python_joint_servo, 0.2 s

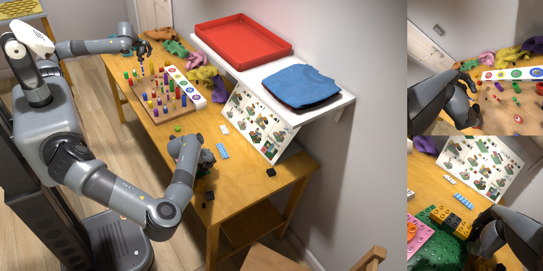R joints 47 62 -60 111 -144 64 -110, 529 -129 50, 1 4 -100, 100 -4 1, 26, tips 17 25 123, 25 68 125, 6 68 124, -14 43 56. L joints -10 82 11 120 49 -84 72, 497 499 233, -1 0 -100, -70 -72 1, 13, tips 17 -26 107, 26 -67 109, 6 -44 75, -13 -40 67. Torso joints 611. Base. Camera 194 -824 1045, 30 62 -72, 90 -43 1
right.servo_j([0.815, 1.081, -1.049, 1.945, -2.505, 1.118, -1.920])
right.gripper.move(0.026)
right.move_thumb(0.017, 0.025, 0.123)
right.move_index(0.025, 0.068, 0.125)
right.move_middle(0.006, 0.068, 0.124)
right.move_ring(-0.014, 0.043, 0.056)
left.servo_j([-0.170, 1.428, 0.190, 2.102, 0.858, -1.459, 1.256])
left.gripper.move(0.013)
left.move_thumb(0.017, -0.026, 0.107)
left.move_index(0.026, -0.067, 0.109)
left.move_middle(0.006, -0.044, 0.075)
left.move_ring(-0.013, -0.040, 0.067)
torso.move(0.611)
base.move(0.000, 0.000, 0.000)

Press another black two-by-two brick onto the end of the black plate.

right.servo_j([0.818, 1.081, -1.047, 1.946, -2.502, 1.120, -1.921])
right.gripper.move(0.011)
right.move_thumb(0.020, 0.049, 0.116)
right.move_index(0.024, 0.055, 0.121)
right.move_middle(0.006, 0.056, 0.120)
right.move_ring(-0.013, 0.043, 0.056)
left.move_index(0.025, -0.066, 0.109)
left.move_middle(0.006, -0.044, 0.074)
left.move_ring(-0.013, -0.040, 0.066)
